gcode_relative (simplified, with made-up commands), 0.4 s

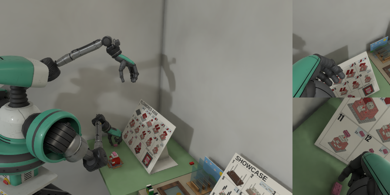R 577 -48 21, 1 1 -100, 80 -60 0, 16, tips 15 25 124, 15 68 126, 6 43 74, -10 40 66, -22 39 60. L 510 -197 499, -27 -22 -94, -82 57 10, 45, tips 15 -17 124, 21 -77 125, 4 -77 125, -13 -77 122, -28 -80 109. Base. Camera -427 -862 878, 79 47 -38, 52 -85 3

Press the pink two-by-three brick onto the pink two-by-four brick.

T1 G91 G1 X0.4 Y-0.3 Z-6.3 A0.0 B0.0 C0.0 S14.9
T1 M100 (thumb) -0.1 2.5 0.0
T1 M100 (index) 0.2 -2.5 -0.1
T2 G91 G1 X0.0 Y0.0 Z0.0 A0.0 B0.0 C0.0 S45.1
